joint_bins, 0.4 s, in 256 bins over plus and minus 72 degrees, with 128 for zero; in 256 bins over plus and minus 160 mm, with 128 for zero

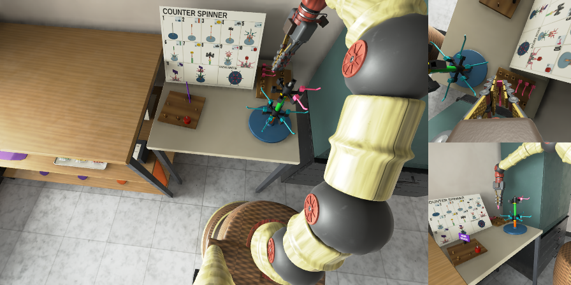R joints -5 20 21 67 11 77 -118, 663 111 185, -11 17 -98, 86 51 0, 13. Torso joints 3. Base. Camera 37 207 731, 41 10 -91, 24 -97 0

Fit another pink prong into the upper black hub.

128 120 126 131 122 139 101 1 128 128 128 128
